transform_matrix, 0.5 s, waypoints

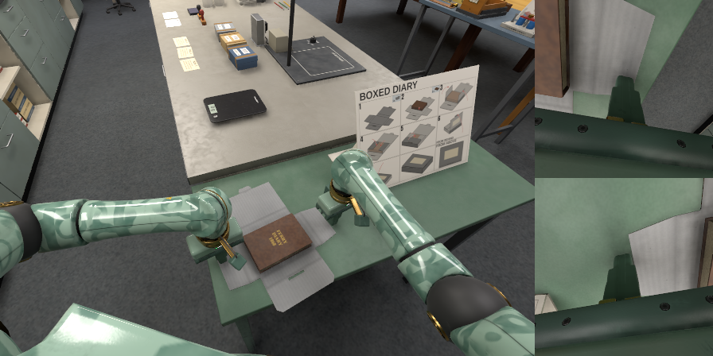R 500 -63 12, 0 -1 -100, -69 72 -1, 0. L 322 191 14, 0 0 -100, -68 73 0, 0. Base. Camera 111 19 610, 62 17 -76, 26 -97 0
right matrix: -0.723 -0.691 0.002 0.500 -0.691 0.723 -0.006 -0.063 0.003 -0.005 -1.000 0.012; gripper: 0.000
left matrix: -0.732 -0.681 -0.002 0.322 -0.681 0.732 0.005 0.191 -0.002 0.005 -1.000 0.014; gripper: 0.000
base: 0.000 0.000 0.000

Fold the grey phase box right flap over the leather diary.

right matrix: -0.723 -0.691 -0.002 0.499 -0.691 0.723 -0.005 -0.061 0.005 -0.003 -1.000 0.016
left matrix: -0.732 -0.681 -0.002 0.322 -0.681 0.732 -0.006 0.191 0.005 -0.003 -1.000 0.008
